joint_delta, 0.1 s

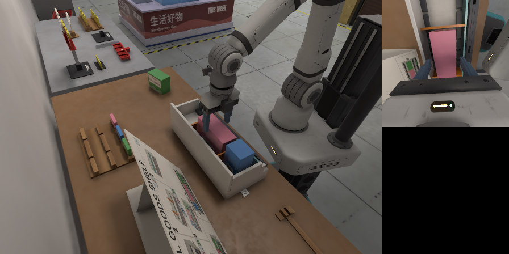R joints -16 4 124 0 53 88, 426 108 163, 0 0 -100, -95 -32 0, 72. Torso joints 433. Base. Camera 630 627 665, -16 -71 -69, -98 20 2

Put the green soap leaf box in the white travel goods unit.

R547481470500550446500 B500500500
